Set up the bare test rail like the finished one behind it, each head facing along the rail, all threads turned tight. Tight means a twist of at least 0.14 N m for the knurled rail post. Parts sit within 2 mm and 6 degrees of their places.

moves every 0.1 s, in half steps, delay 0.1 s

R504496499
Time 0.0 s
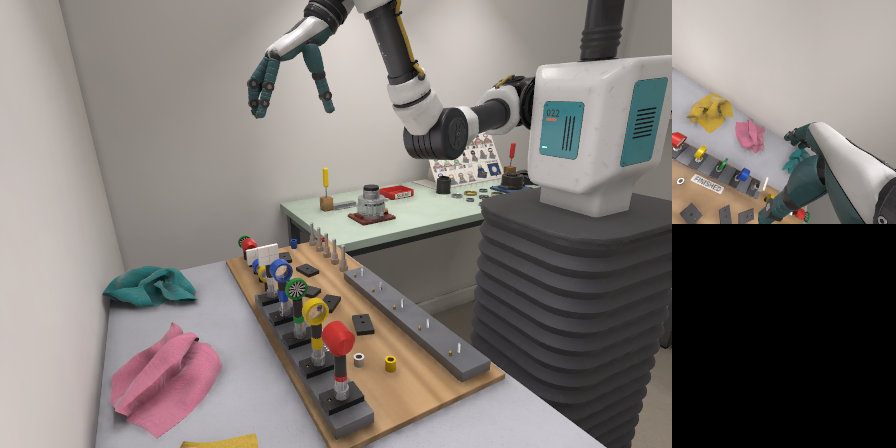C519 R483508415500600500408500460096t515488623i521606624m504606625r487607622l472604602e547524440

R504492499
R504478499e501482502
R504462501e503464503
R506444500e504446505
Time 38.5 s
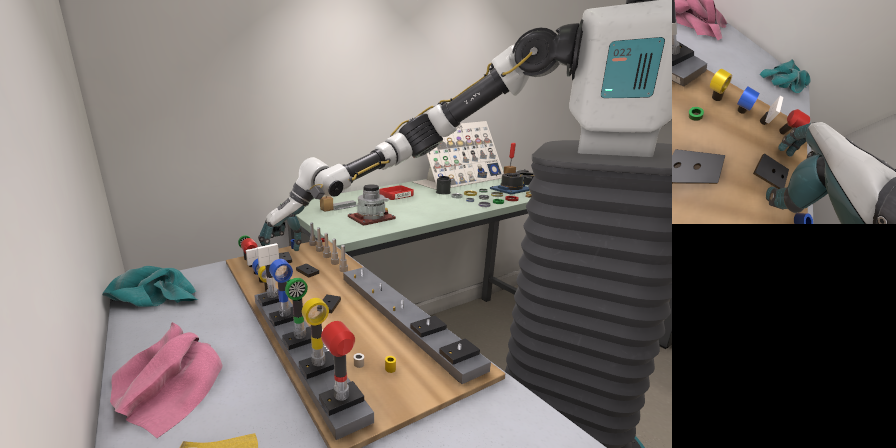C519 R460604495500600500404500473054t515512625i524581626m506581625r491540566l479539560e558535525

R503516497i500494500m500495500
R503520497t500504500i500494500m500494500
R503518497500498500500t500504500i500494500m500494500
R504512499t500504500i500493500m500495500
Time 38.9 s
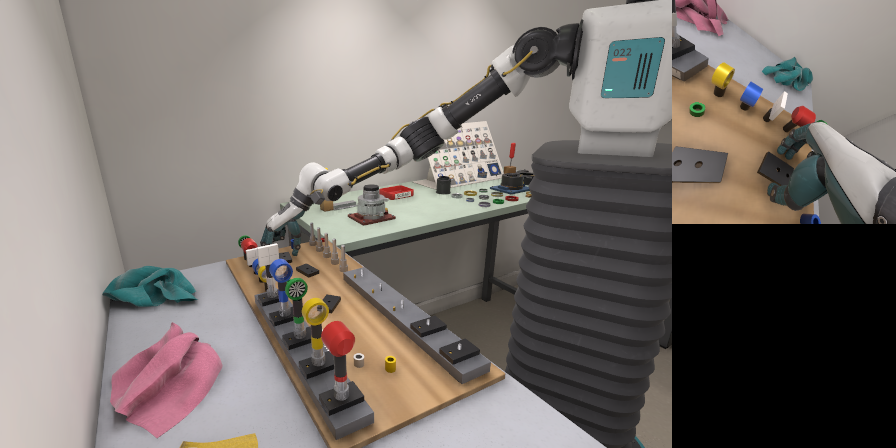C519 R460607494500600499404500473043t515517625i524575626m506575626r491540566l479539560e559537522

Rt500505500i500493500m500494500
Ri500493500m500494500
Rt500506500i500493500m500494500
Rt500501499i499497499m500497499
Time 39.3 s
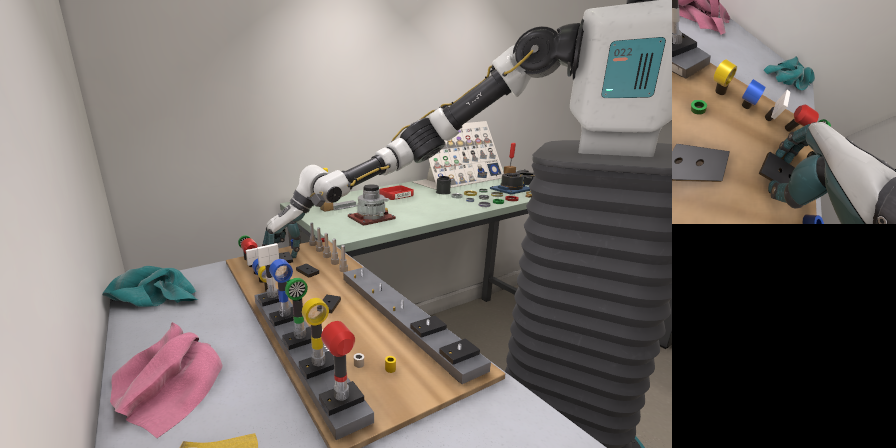C519 R460609494500600500404500472032t515520625i524567626m506568626r491540566l479539560e559537521

Rt500507499i499496499l500500499
Rt501513497i499494498m500496498r499500497l500500498
R506500500t501518497i499492498m500494498l501500497
Rr500500497
Ri499491498m500493498r500500497l501501497
hold
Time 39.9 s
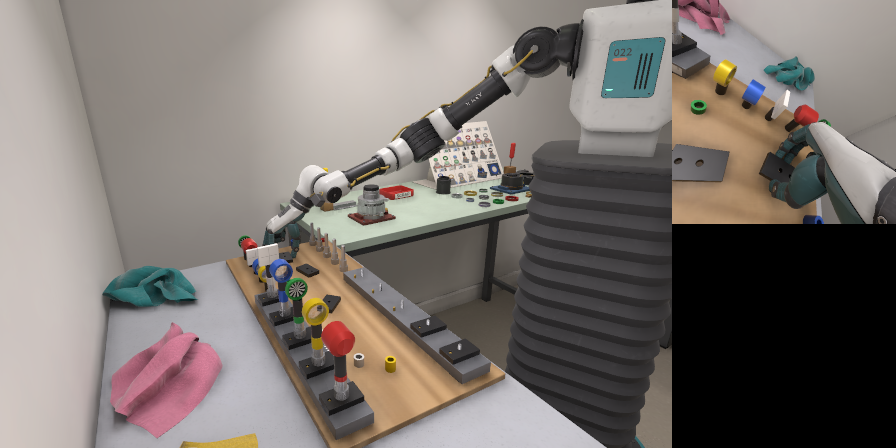C519 R460609494500600499404500472029t515522625i524566626m506566625r490540563l479539557e559538521

Rm500492497r500500497l500500498
R504494499r500500497l500500498
R505484496
R507462483502494499500m499493497r500501497l500501498
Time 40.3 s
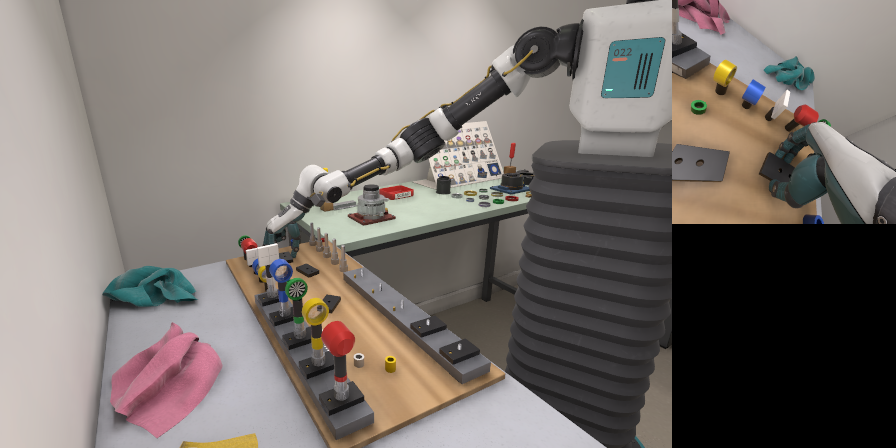C519 R460609494500600499404500472029t515522625i524565626m507566625r490540559l479540554e559537521

R508434463500488500500
R518416436500476500500
R531412413500464500500t502516496r500501499l500501499
R549426394500454500500
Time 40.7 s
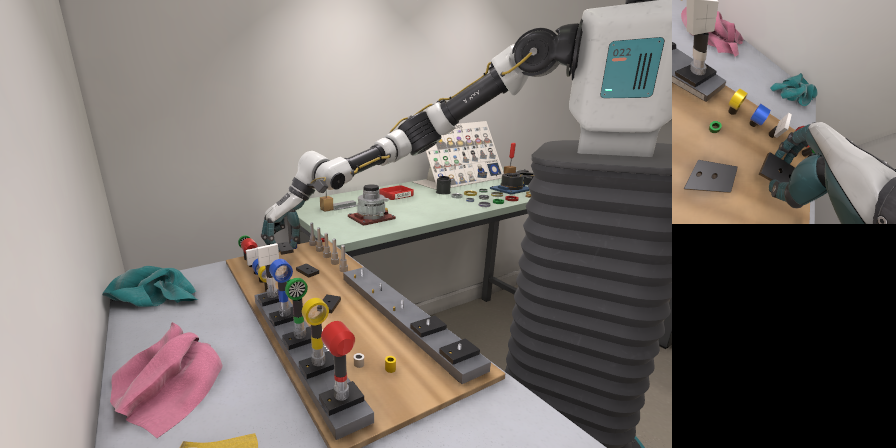C519 R461599488500600500406500465029t515522625i524565626m506566625r490541557l479541552e558533526

R568448385500446500500
R585472387500440500500r499501499l500501499
R599484391500432500500
R612492401499428498500
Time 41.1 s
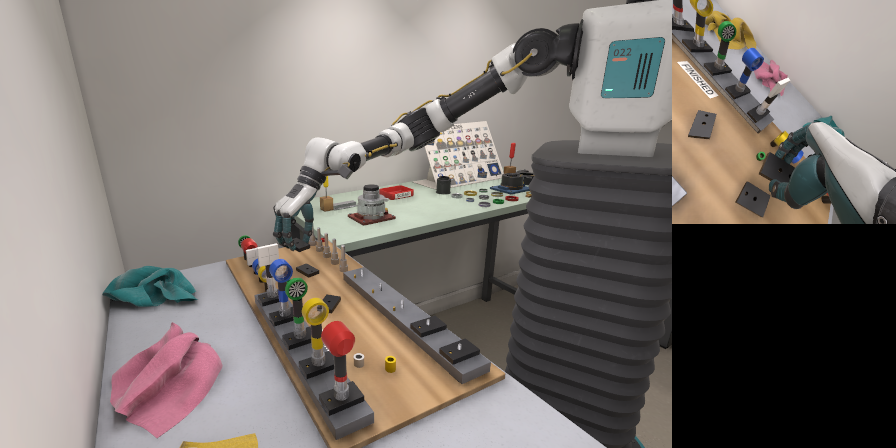C519 R476588464499600500428500430029t515522624i524565626m506566625r490542556l478542551e557531528

R621494411499426498500
R626496419499418498500
R630498429499412498500
R623498440499408498500
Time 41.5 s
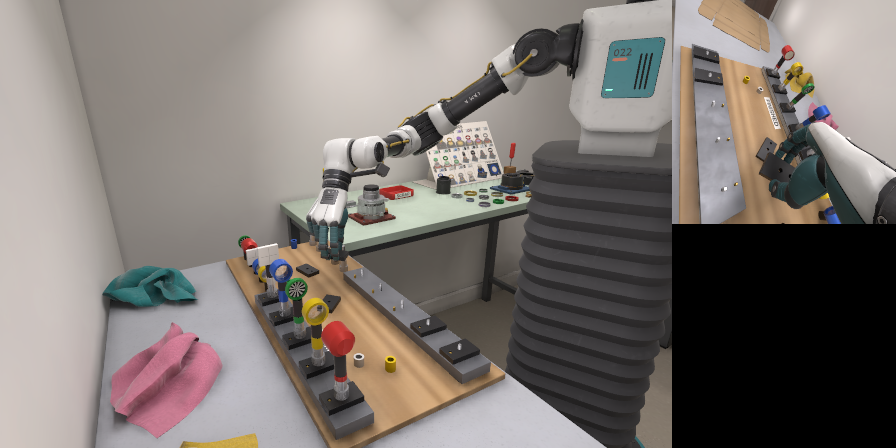C519 R499587447500600501474501404029t515522624i524565626m506566625r490542556l478542551e559534528

R606496452499410498500
R580496463499420498500
R553498475499440498500
R531498485499460498500
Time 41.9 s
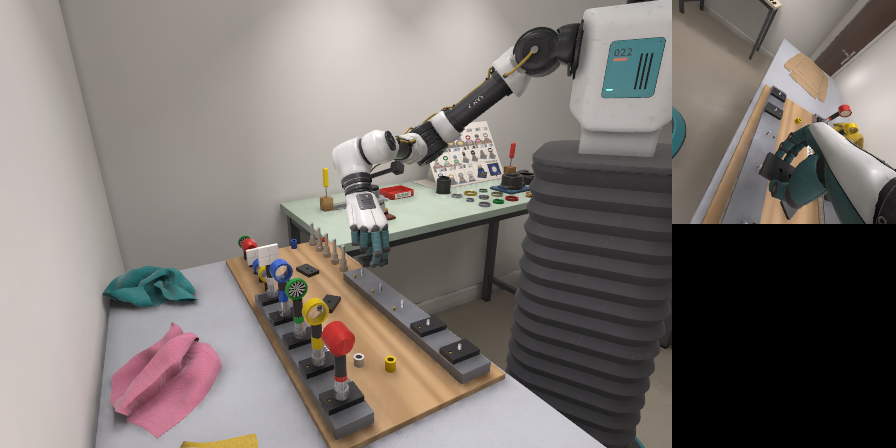C519 R518587438499600500530501405029t515522624i524565626m506566625r490542556l478542551e561540521

R517498494499480498500
R509496497499492498500
R504496501500496500500
R502496499
